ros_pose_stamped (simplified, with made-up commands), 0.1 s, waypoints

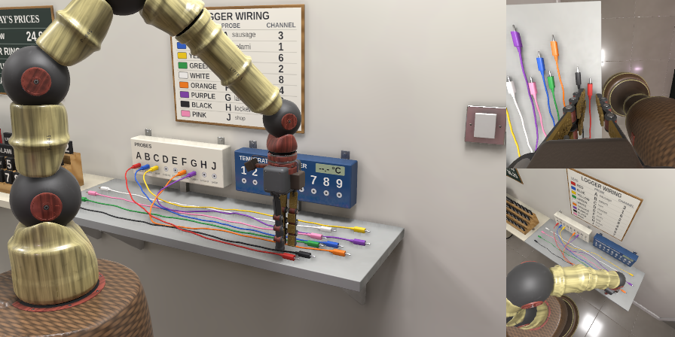R 402 -317 47, 0 0 -100, -100 1 0, 22. Base. Camera -637 -837 549, 83 48 -28, 49 -87 -3
pose: {position: {x: 0.4017, y: -0.3173, z: 0.0469}, orientation: {x: -0.704, y: 0.710, z: 0.000, w: 0.000}}
gripper: {position: 0.0219}
base: {forward: 0.0000, left: 0.0000, turn_left: 0.000}

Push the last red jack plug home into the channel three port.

pose: {position: {x: 0.4017, y: -0.3172, z: 0.0369}, orientation: {x: -0.688, y: 0.725, z: 0.000, w: 0.000}}
base: {forward: 0.0003, left: 0.0000, turn_left: -0.001}
